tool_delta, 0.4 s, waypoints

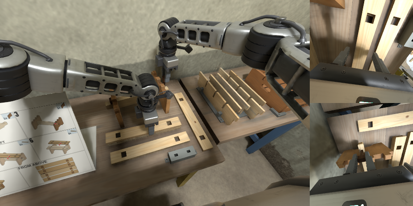R 49 393 483, 0 100 0, 36 -1 -93, 23. L -24 472 284, 0 100 0, 26 0 -97, 68. Base. Head -12 50. Camera 532, 0 77 64, 100 0 0

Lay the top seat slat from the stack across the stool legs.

R495500530500500500477 L499502524501500499500 B500500500
